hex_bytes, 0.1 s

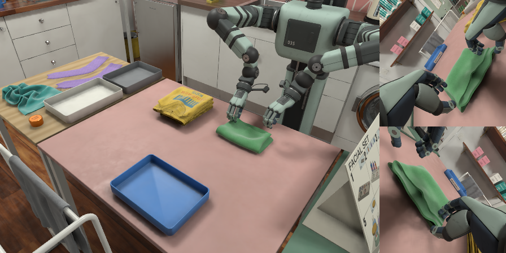R 200 700 1015, -9 99 -13, -54 -16 -83, 28, tips 12 19 104, 18 60 105, 3 60 105, -11 61 102. L 314 654 914, -15 98 -9, 82 18 54, 33, tips 12 -17 104, 18 -62 105, 3 -62 105, -11 -63 102. Base. Camera 1534, 0 59 81, 100 0 0

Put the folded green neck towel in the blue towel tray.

7F98027C27CA8058028557FF7D780080082580080082980080081F80080080080080080080097B800800800800800800800800800800800800800800800
